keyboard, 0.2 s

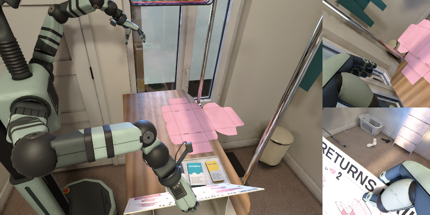R 106 557 280, 41 87 28, 33 14 -93, 0, tips 15 33 104, 18 48 106, 4 43 105, -10 39 101. L -140 341 1053, 8 100 1, -98 8 -19, 81, tips 13 10 103, 18 -89 104, 3 -89 105, -11 -90 102. Base. Camera 1661, 1 60 80, 100 -1 0

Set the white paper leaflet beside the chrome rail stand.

R> thumb 1 -2 0 middle 0 1 -1 ring 0 2 0
